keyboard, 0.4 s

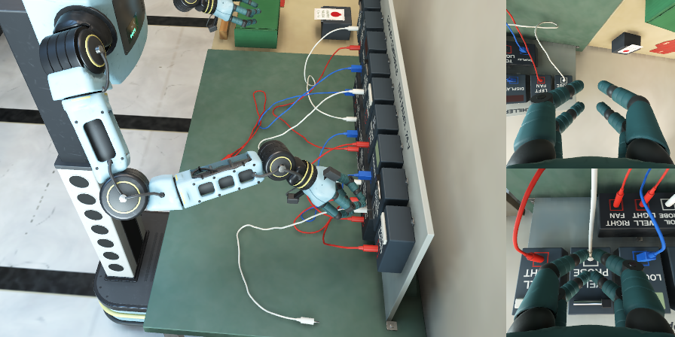R 220 893 652, 80 59 -6, 8 0 100, 2, tips 18 -9 130, 19 9 131, -19 6 130, -19 -7 130. L -4 884 1393, 89 38 25, -27 -1 96, 18, tips 18 18 131, 19 -17 131, -19 -17 131, -19 17 131. Base. Camera 1112, 0 76 65, 100 0 0

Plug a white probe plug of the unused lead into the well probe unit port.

R> d5 s1 x2
